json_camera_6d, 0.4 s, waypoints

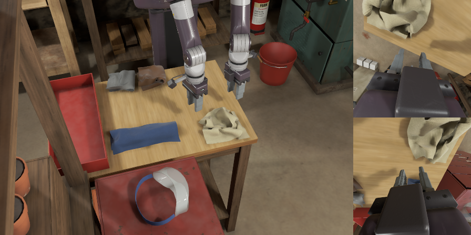R 69 -49 1381, 4 70 71, 53 59 -61, 36. L 227 -99 1419, 4 71 70, -51 -59 63, 43. Base. Camera 1874, -3 -68 -74
{"right": {"position": [0.069, -0.049, 1.381], "rotation": [0.847, -0.399, 0.350, 0.529, 0.586, -0.613], "gripper": 0.036}, "left": {"position": [0.227, -0.099, 1.419], "rotation": [-0.858, 0.381, -0.343, -0.512, -0.587, 0.627], "gripper": 0.043}, "base": [0.000, 0.000, 0.000]}

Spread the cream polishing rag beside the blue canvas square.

{"right": {"position": [0.072, -0.041, 1.381], "rotation": [0.810, -0.440, 0.388, 0.585, 0.558, -0.588], "gripper": 0.036}, "left": {"position": [0.227, -0.093, 1.420], "rotation": [-0.874, 0.362, -0.323, -0.484, -0.601, 0.637], "gripper": 0.046}, "base": [0.000, 0.000, 0.000]}
